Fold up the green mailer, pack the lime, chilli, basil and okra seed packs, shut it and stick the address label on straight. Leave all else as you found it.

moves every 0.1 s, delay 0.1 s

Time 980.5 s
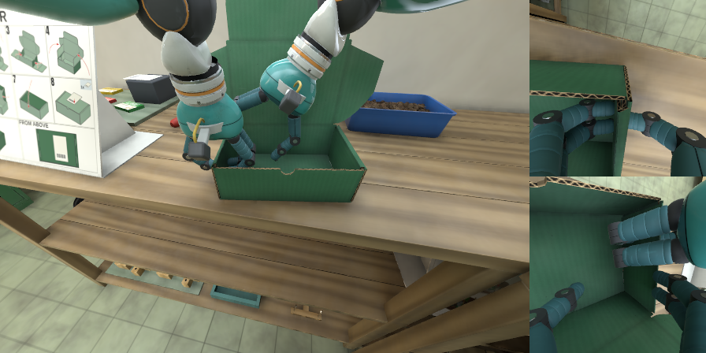C540 R497545326449586505414449503086t500449645i512552646m488552646e584475280 L483553316503598521400502504005t500513627i512490630m488491631e410479286 E504540

R501510500i500497501m500497500
R501511500i500495502m500496501 L501501499500500501500t500490495i500510494m500511494
R501511499m500494501 L502502499500500502500t500497498i500503498m500504498
R501511499i500491502m500492501 L502502499500500503500t500501500i500499500m500499500
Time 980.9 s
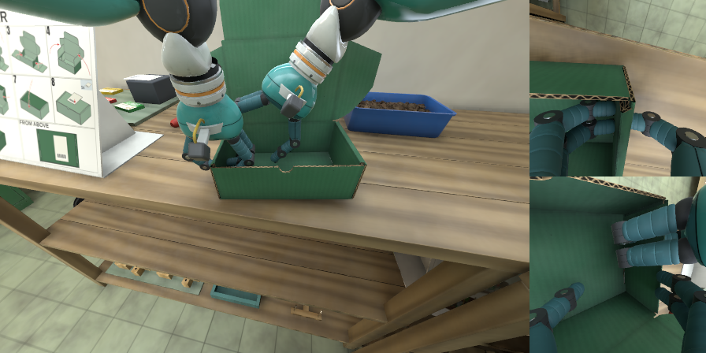C540 R497546327448585505415447502090t500449645i512556645m488556646e584477279 L483553317502598521400501504004t500513627i512491630m488492631e411479286 E504540

R501511500i500489502m500490501 Lt500501500i500498500m500498500
R500511500i500488502m500489501
Ri500486502m500487501
Ri500485502m500486501 L501500501
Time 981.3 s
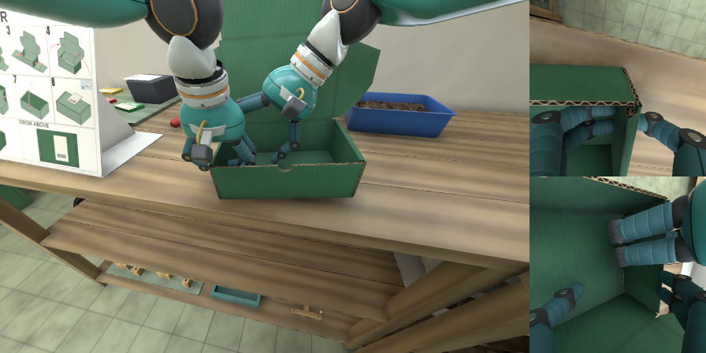C540 R496547327447584505416446502091t500449645i512557645m488557646e585478279 L483554316500598521400499504009t500516627i512489630m488490631e412479287 E504540

Ri500483502m500484501
Ri500482502m500483501 Lt500498499
R502511499i500481502m500482501 Li500500501
Ri500481502m500482501 Lt500497499
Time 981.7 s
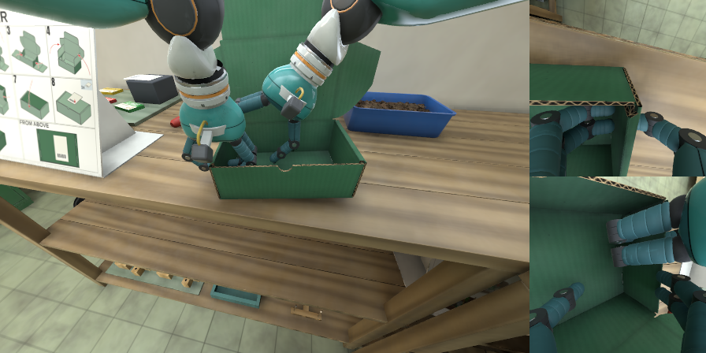C540 R496547327446584506416446502090t500449645i512556646m488555646e585478279 L483554316500598521400499504009t500516628i512489630m488489631e412479287 E504540

Ri500481502m500482501
Ri500481502m500482500 Lt500497499i500501500m500501500
Ri500481501m500482500 Lt500497499
Ri500481501m500482500 Lt500497499
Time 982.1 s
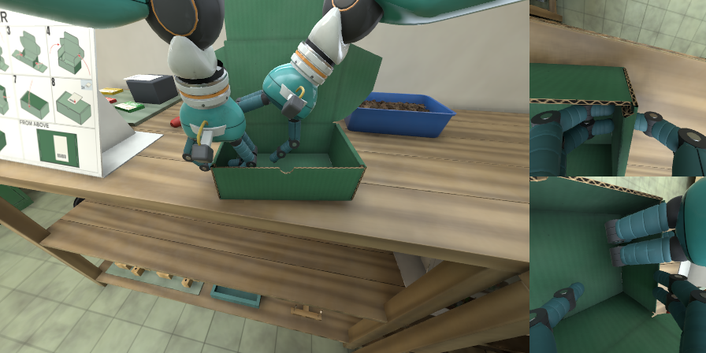C540 R496546327446584506416446502087t500449645i512552646m488552647e585478279 L483554316500598521400499504008t500515627i512489631m488489631e412479287 E504540

Ri500481501 Lm500501500
Lt500497499
Li500501499
Ri500482501
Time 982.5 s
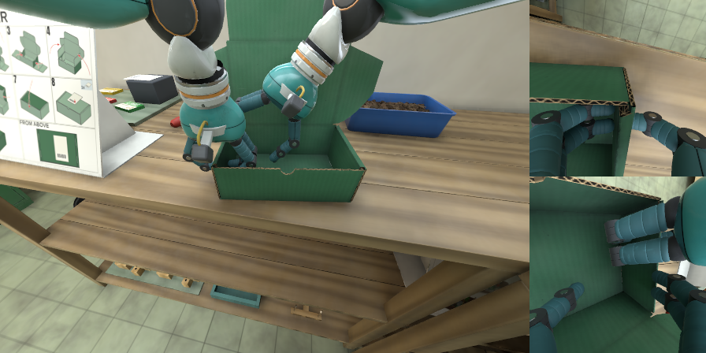C540 R496546327445584506416445502085t500449645i512550646m488550647e585478279 L483554316500598521400499504007t500514627i512489631m488489631e412479287 E504540

hold
Li500501499
Rm500484499
hold
